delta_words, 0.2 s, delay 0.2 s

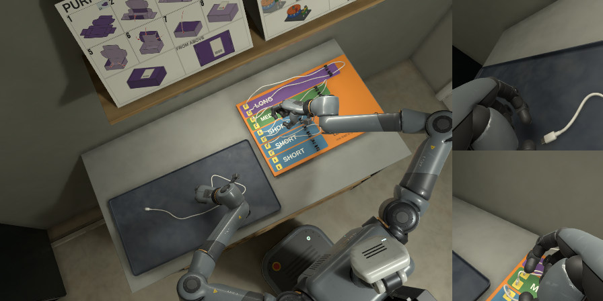R 141 1328 514, -38 87 -32, -65 0 76, 13, tips 17 26 107, 26 67 109, 6 44 75, -13 40 67. L -155 1467 241, -4 100 -9, 96 1 -28, 9, tips 17 -28 108, 25 -64 109, 6 -44 75, -13 -40 67. Base. Camera 1508, -5 96 29, 100 5 0

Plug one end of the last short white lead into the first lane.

R right 0 open 1t500500500i501500500m500500500r500500500 L left 1 down 20 away 4 tipaway 4 ccw 2 tipright 2 close 1t500499500i500500500m500500499r500500499 B500500500
